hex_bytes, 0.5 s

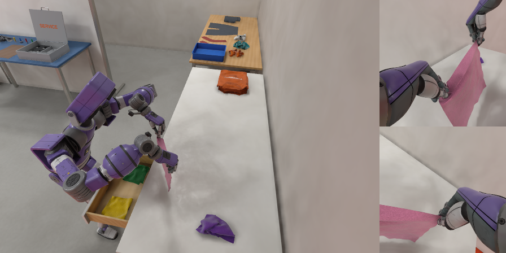R -81 860 686, -4 99 13, 100 4 -1, 0, tips 16 44 124, 22 52 126, 4 44 124, -12 47 122. L -162 866 919, 10 97 -21, -95 16 28, 0, tips 16 -45 125, 22 -54 127, 3 -46 125, -12 -47 122. Base. Camera 1956, 1 66 75, 100 -2 0

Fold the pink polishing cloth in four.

80781480D800800800FFF8008008008008008008008008008008008007DD80485586B8549D5FFF800800800800800800800800800800800800800800800
